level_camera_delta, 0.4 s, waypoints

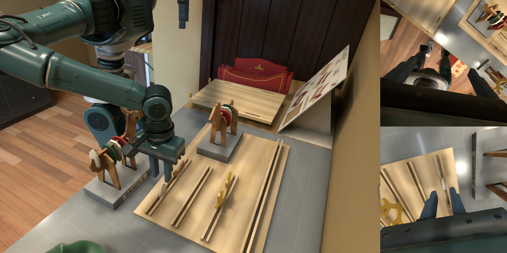R -63 453 453, 0 100 1, -90 0 44, 26. L -17 169 898, 0 100 0, -8 0 -100, 110. Base. Camera 543, 1 56 83, 100 -2 0

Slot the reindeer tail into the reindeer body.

R499539500500500500500 L500500500 B500500500
